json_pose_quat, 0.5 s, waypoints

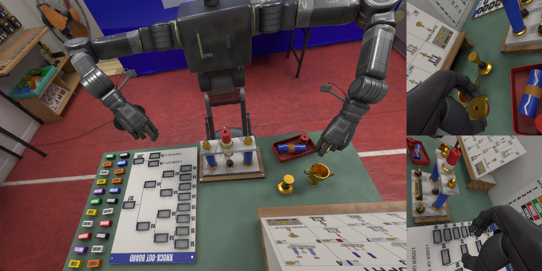R 421 -269 1131, 0 0 -100, 64 77 0, 38, tips 15 20 124, 23 73 125, 6 73 125, -10 40 66, -21 39 59. L 458 344 988, 1 1 -100, -71 70 0, 35, tips 15 -21 124, 24 -70 125, 6 -71 125, -10 -43 55, -22 -41 51. Base. Camera 831 22 1641, -59 -15 -80, 0 98 -18
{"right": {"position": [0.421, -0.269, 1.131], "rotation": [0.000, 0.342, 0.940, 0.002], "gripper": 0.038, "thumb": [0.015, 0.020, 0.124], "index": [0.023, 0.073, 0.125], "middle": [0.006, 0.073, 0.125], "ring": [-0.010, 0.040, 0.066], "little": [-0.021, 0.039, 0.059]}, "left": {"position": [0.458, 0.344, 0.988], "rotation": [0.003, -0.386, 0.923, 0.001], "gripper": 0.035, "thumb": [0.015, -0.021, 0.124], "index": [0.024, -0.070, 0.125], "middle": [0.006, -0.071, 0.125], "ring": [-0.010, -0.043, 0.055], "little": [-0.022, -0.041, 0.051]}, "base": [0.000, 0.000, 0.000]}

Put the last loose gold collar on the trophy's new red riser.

{"right": {"position": [0.422, -0.269, 1.133], "rotation": [0.001, 0.343, 0.939, 0.003]}, "left": {"position": [0.454, 0.191, 1.114], "rotation": [0.000, -0.382, 0.924, -0.002], "gripper": 0.020, "thumb": [0.018, -0.049, 0.116], "index": [0.023, -0.057, 0.122], "middle": [0.006, -0.057, 0.121], "ring": [-0.010, -0.043, 0.056], "little": [-0.021, -0.041, 0.052]}}
